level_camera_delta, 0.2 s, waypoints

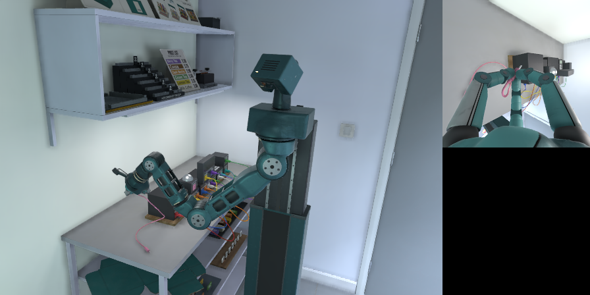R -332 584 1239, -21 64 74, 75 -39 54, 6, tips 0 -12 152, 7 4 150, -12 7 152. Base. Camera 1671, 1 30 95, 100 -4 0

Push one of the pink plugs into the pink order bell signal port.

R523520502500484499494t500506497i498498498m509495495 B500500500
